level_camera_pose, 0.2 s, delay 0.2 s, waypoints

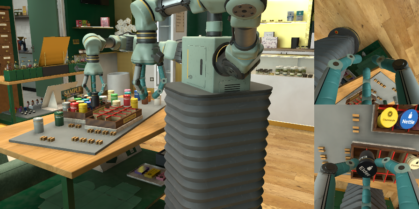R -305 286 1448, 0 100 0, 73 0 69, 38, tips 0 -27 146, 23 14 146, -23 13 146. L -29 179 890, 0 100 0, -60 0 -80, 26, tips 0 21 147, 18 -10 147, -18 -11 147. Base. Camera 470, 0 23 97, 100 0 0
R424572612500600500573500569038t500500500i500500500m500500500 L493545473500600500440500420026t500500500i500500500m500500500 B500500500

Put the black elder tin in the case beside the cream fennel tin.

R438572637500600500517500599023t500514494i482489491m518490492 Lt500500501
